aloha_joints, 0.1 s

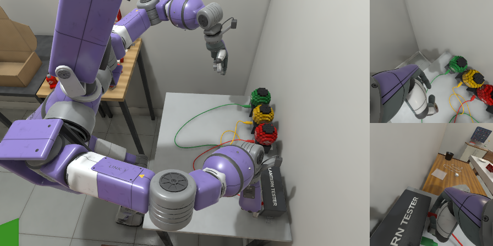R joints 130 21 -122 75 -101 82 -20, 633 -181 31, 28 13 -95, -12 -98 -17, 0, tips 14 36 106, 19 56 108, 7 45 63, -10 43 55. L joints 123 71 -77 109 -86 85 -61, 510 251 202, 9 -73 -68, -30 -67 68, 9, tips 17 -30 106, 17 -65 108, 6 -43 74, -10 -40 66. Torso joints 342. Base. Camera 430 -423 823, -6 58 -81, 100 8 -2
[2.151, 1.234, -1.342, 1.900, -1.503, 1.487, -1.069, 0.09, 0.017, -0.030, 0.106, 0.017, -0.065, 0.108, 0.006, -0.043, 0.074, -0.010, -0.040, 0.066, 2.263, 0.361, -2.125, 1.305, -1.756, 1.434, -0.350, 0.00, 0.014, 0.036, 0.106, 0.019, 0.056, 0.108, 0.007, 0.045, 0.063, -0.010, 0.043, 0.055, 0.342, 0.000, 0.000, 0.000]

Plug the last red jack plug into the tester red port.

[2.152, 1.235, -1.342, 1.901, -1.503, 1.487, -1.068, 0.09, 0.017, -0.030, 0.106, 0.017, -0.065, 0.108, 0.006, -0.043, 0.074, -0.010, -0.040, 0.066, 2.287, 0.379, -2.120, 1.350, -1.752, 1.452, -0.335, 0.00, 0.014, 0.035, 0.105, 0.019, 0.057, 0.108, 0.007, 0.044, 0.063, -0.010, 0.042, 0.056, 0.342, 0.000, 0.000, 0.000]
